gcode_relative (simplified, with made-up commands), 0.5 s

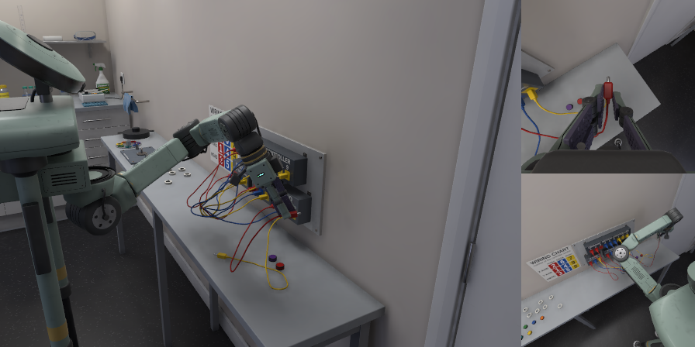R 658 -283 240, 42 -23 -88, -47 -88 0, 14. Base. Camera 212 -1123 678, 39 86 -34, 91 -41 1

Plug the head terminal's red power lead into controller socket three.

G91 G1 X-64.4 Y98.6 Z74.5 A-7.9 B-15.4 C12.4 S0.0
